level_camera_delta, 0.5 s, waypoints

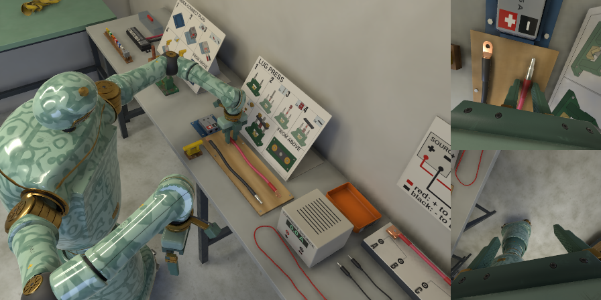R -81 834 454, 0 100 0, -15 0 -99, 110. L 60 1097 1086, 0 100 -1, 85 0 53, 25. Base. Camera 1112, 2 73 68, 100 -3 0

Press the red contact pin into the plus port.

R500500500 L500500500501499500475 B500500500
